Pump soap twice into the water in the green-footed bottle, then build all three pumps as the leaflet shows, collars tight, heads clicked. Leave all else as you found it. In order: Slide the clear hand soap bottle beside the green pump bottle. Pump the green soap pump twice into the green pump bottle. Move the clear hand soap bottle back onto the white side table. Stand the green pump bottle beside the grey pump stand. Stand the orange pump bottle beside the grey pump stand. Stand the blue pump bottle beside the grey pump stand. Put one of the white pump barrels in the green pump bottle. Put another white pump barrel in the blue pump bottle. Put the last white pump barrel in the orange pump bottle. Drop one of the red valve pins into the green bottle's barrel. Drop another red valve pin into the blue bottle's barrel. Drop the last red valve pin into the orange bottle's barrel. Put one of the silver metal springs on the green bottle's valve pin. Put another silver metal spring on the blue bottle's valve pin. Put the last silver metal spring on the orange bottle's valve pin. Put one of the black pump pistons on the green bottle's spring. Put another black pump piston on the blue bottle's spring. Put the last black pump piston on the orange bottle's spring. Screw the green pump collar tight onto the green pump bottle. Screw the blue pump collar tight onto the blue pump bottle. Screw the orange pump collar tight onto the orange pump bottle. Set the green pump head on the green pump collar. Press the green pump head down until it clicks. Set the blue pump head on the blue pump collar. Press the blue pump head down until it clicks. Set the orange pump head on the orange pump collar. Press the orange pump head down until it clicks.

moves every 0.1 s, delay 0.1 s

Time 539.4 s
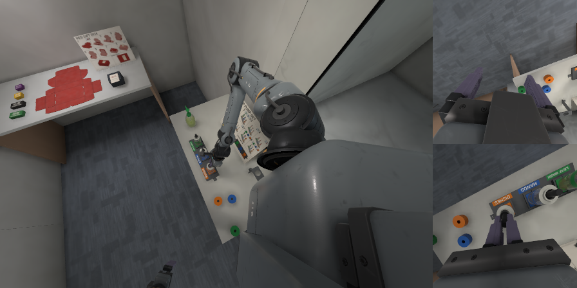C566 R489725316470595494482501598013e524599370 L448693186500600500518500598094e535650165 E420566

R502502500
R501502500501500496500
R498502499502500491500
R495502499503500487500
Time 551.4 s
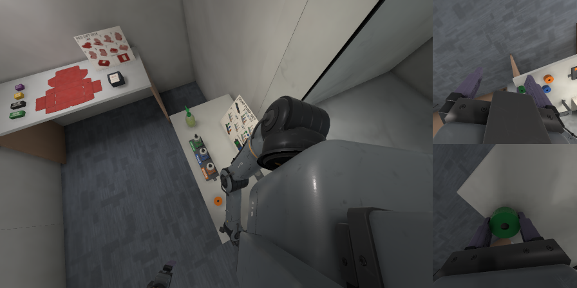C566 R526767218500600500508500600056e515649280 L448693186500600500518500598094e535650165 E420566

hold
hold
hold
hold
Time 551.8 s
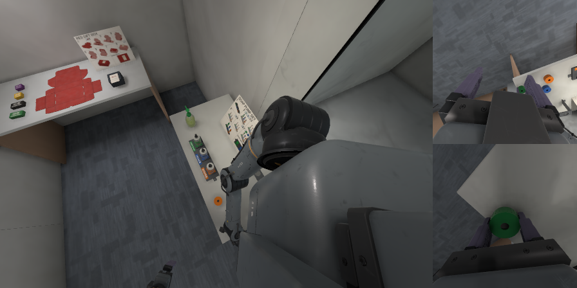C566 R526767218500600500508500600056e515649280 L448693186500600500518500598094e535650165 E420566

hold
R501490501
R500480502
R497477508500498500500
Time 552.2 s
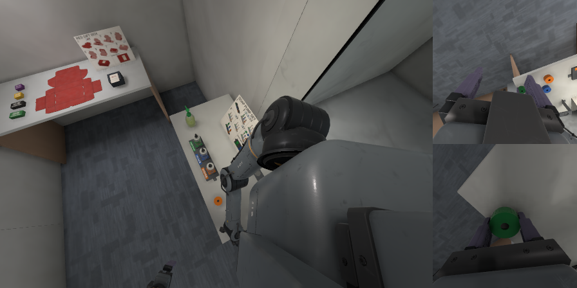C566 R526766218500600500508500600056e514649281 L448693186500600500518500598094e535650165 E420566

R493479513500497500500
R491482521500496500500
R489485528500495500500
R486485536500493500500
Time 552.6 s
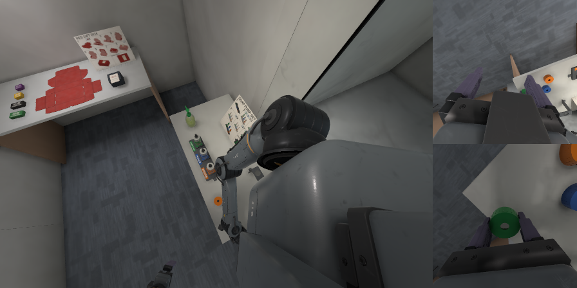C566 R523755226500600500503500600056e507647297 L448693186500600500518500598094e535650165 E420566

R483482541500492500500
R482481544500492500500
R483481544500492499500
R483481544500491499500e481478538
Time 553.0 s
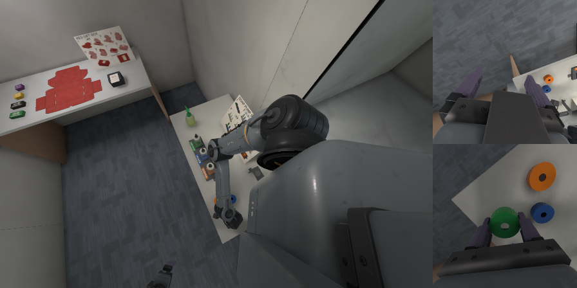C566 R516748242499600500493500600056e501642311 L448693186500600500518500598094e535650165 E420566

R482481544501491500500e482475537
R482481544501492500500e486473537
R483481544500492500500
R482482544500491500500
